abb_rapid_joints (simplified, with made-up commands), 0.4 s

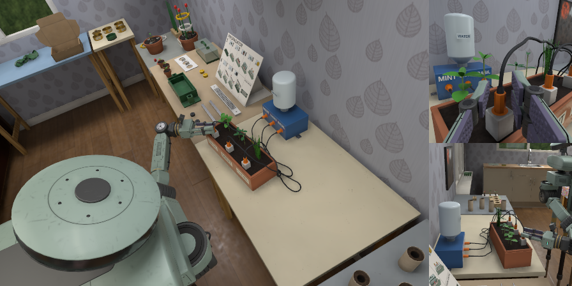R joints -102 72 55 44 36 98 80, 509 561 155, 86 -52 3, -52 -86 2, 28. Torso joints 592. Base. Camera 311 -366 1001, 14 69 -71, 90 -39 -20
MoveAbsJ [-101.8,71.7,54.9,43.8,35.6,97.6,79.7], v10, fine, tool0;
g_MoveTo 27.7;
Set_torso [591.5];
Set_base [0.0,0.0,0.0];

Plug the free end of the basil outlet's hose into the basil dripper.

MoveAbsJ [-99.7,69.9,46.2,42.2,42.8,100.7,77.7], v100, fine, tool0;
g_MoveTo 39.7;
Set_base [0.1,0.1,0.0];
